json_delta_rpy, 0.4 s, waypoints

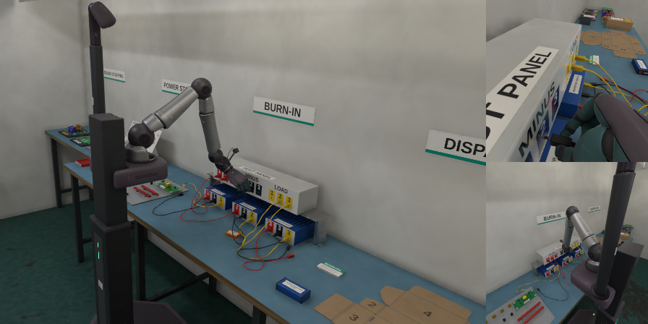R 548 -186 173, 52 -2 -85, -4 -100 0, 1, tips 14 35 125, 16 57 126, 6 45 64, -10 42 56, -22 41 51. Base. Camera -727 -1516 887, 65 70 -29, 74 -67 5

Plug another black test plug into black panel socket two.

{"arm": {"position": {"x": 5.4, "y": -0.4, "z": 0.5}, "rotation": {"roll": 0.0, "pitch": -0.1, "yaw": 0.0}, "grip": 0.00, "thumb": {"thumb_x": 2.8, "thumb_y": 18.8, "thumb_z": -6.6}, "index": {"index_x": 3.1, "index_y": -17.7, "index_z": -6.8}, "middle": {"middle_x": 0.0, "middle_y": -0.1, "middle_z": -0.2}, "ring": {"ring_x": 0.2, "ring_y": -0.1, "ring_z": 0.5}, "little": {"little_x": 0.4, "little_y": 0.0, "little_z": -0.2}}, "base": {"forward": 0.1, "left": 0.1, "turn_left": 0.0}}
